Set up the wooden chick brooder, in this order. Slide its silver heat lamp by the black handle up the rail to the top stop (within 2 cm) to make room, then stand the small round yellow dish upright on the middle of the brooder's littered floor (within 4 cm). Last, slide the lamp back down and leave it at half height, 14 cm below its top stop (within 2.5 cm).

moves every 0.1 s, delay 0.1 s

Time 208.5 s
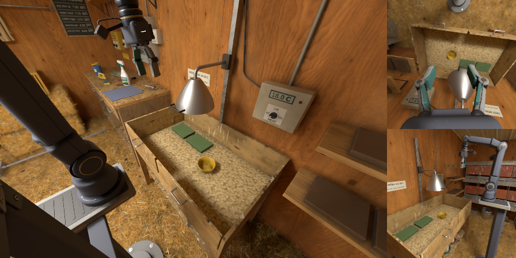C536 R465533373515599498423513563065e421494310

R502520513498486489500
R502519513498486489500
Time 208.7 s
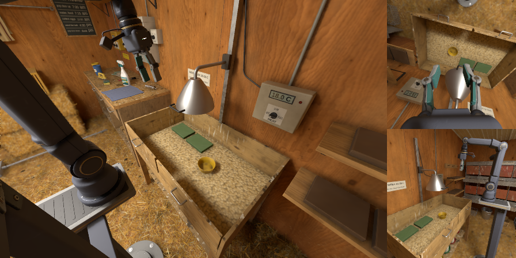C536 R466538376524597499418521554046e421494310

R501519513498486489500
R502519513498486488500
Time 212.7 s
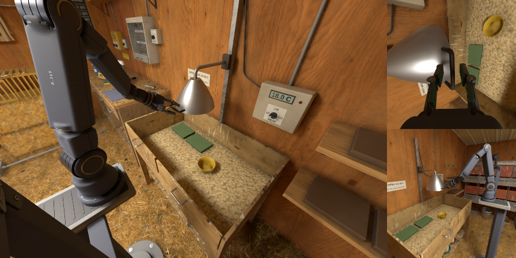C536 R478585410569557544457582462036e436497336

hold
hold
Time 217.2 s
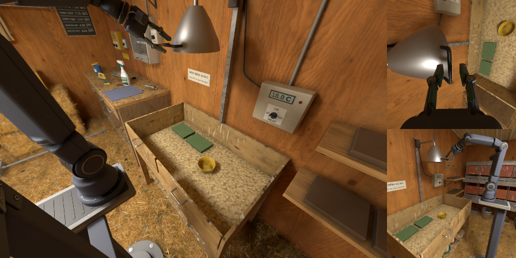C536 R473514407569557544457582462036e420494309

R489525483500501501500
R495538485499501502500
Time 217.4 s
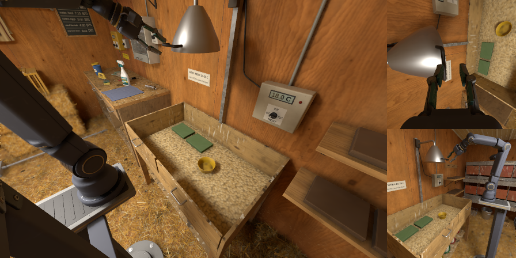C536 R469516403569557544458582462036e418495304

R501547488498500503500
R505551491497500505500
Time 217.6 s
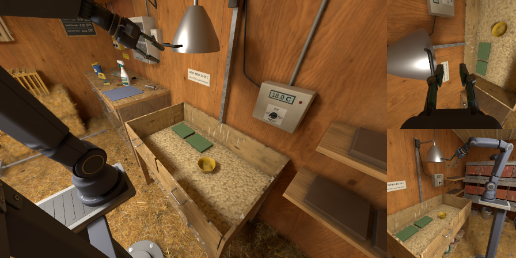C536 R468524399569557544456582462036e416496301

R508553494496501508500
R511553496495501509500
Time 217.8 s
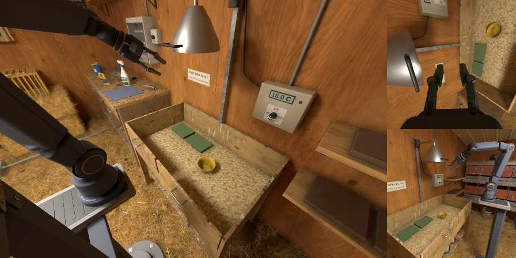C536 R469535397567560543454579460036e415496300

R512553498495501510500
R513553499495501510500
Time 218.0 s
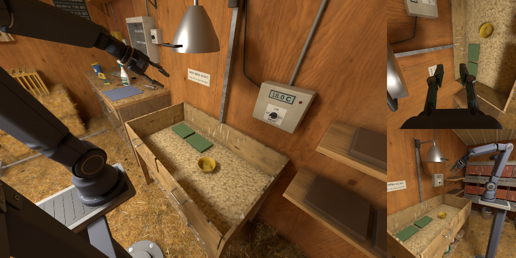C536 R471547396563566540448575458036e416496303

R513553500494500511500
R514552501494500511500
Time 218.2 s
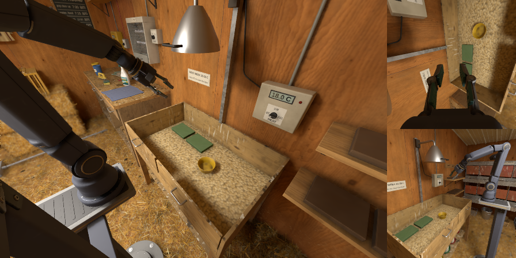C536 R474559396559572537443569456036e419495308

R514551501494501511500
R515552501494501511500
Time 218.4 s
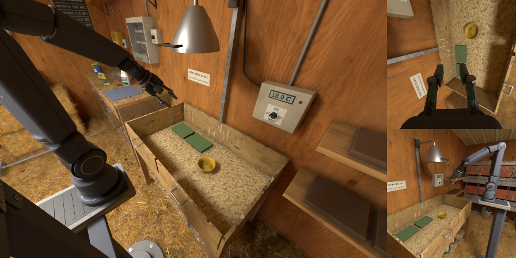C536 R477571397552579533437562453036e424494314

R515552502495501510500
R515551502496501508500
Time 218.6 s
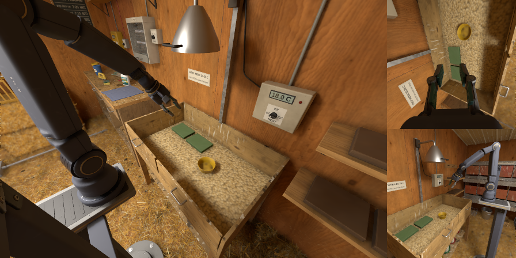C536 R480582397546584529432554451036e430494323

R515551502496501507500
R515551502496501507500
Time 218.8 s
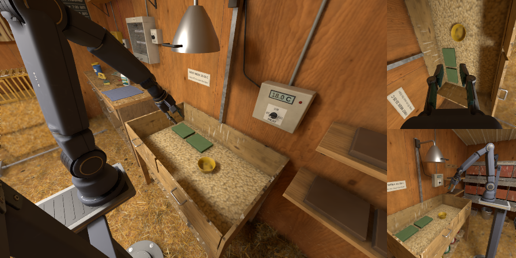C536 R484594397540588526428548449036e436496331

R515551502497501507500
R515550502498501506500
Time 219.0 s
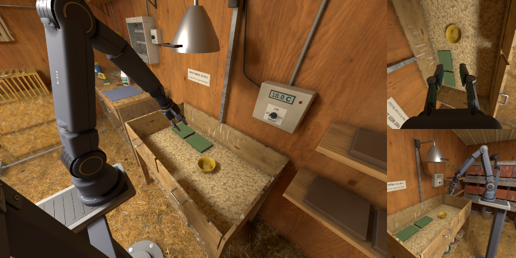C536 R487605398536591522425542449036e443499340

R515550502498501505500
R515550503498500504500
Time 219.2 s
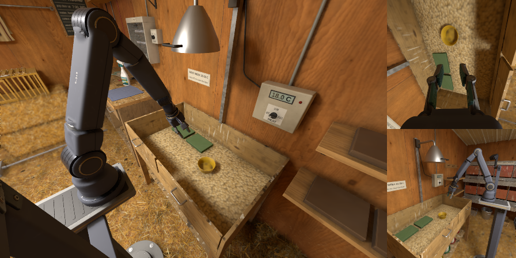C536 R490617398531593520423537449036e450504349

R515550503498500503500
R516550503498501503500
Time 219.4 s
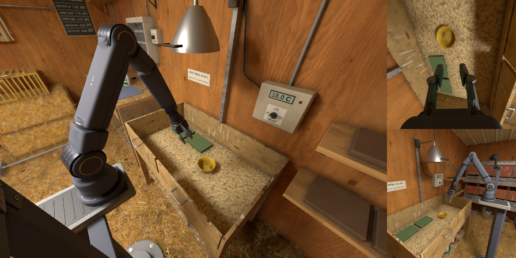C536 R494628399528594519421534448036e456510357

R516550503498501503500
R516550503498501503500
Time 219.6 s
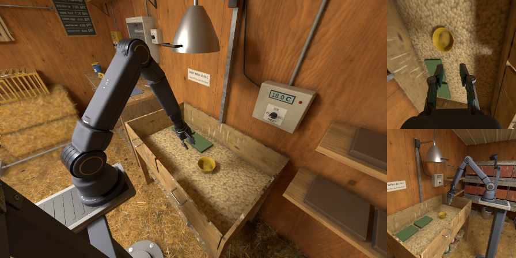C536 R497640399526595517420531448036e462519364

R516550503499501502500
R516550503499501502500
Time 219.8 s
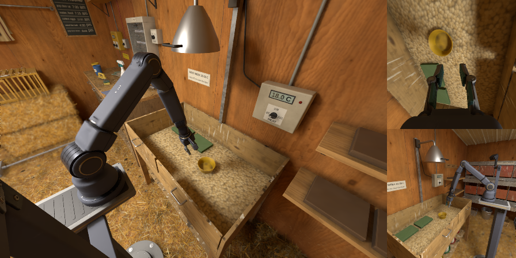C536 R501651400523596515419527448036e467528369

R515545503
R512537503500500501500
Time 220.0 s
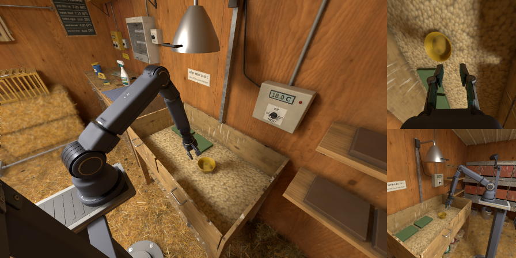C536 R504663400522597514418526448036e472538373

R510527502
R507518502500501500500
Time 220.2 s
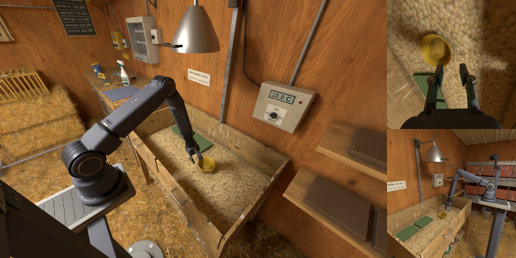C536 R507671401521597513418525448036e476546375

R504510501
R501504500500500500500
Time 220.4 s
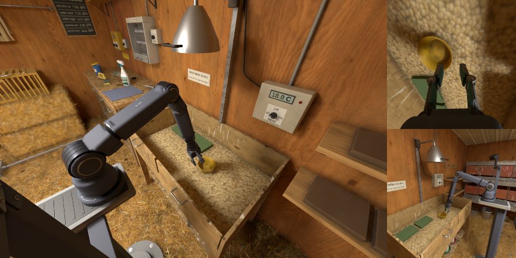C536 R509676401521597513418524449036e478551375

hold
hold
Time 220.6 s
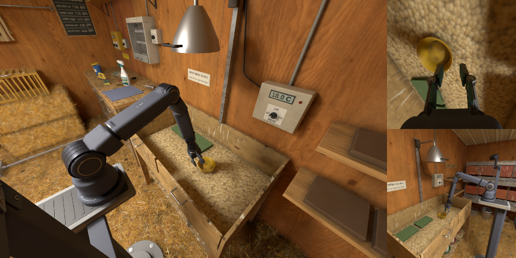C536 R509677401520597513418524449036e478552375

R501503501
R502508502
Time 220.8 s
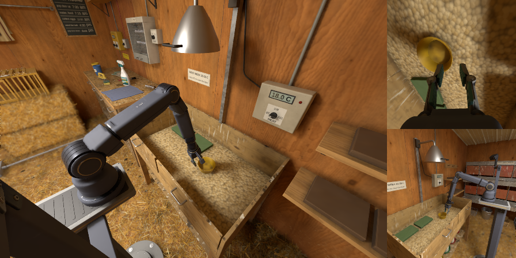C536 R509677401521597513418524449036e478552375

R503515502
R505521503
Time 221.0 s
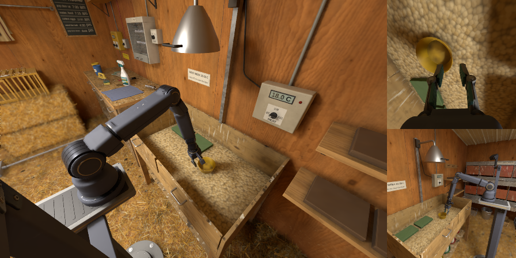C536 R509679402520597513418524449036e479553376

R506525503
R506526503
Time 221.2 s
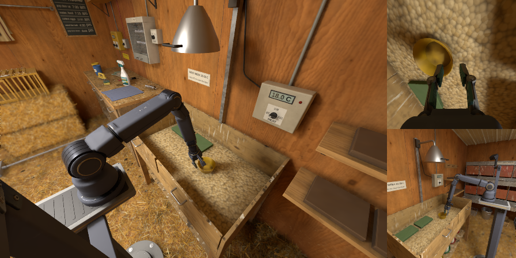C536 R511684403520597513418524449036e480558376

R505525503
R505523503
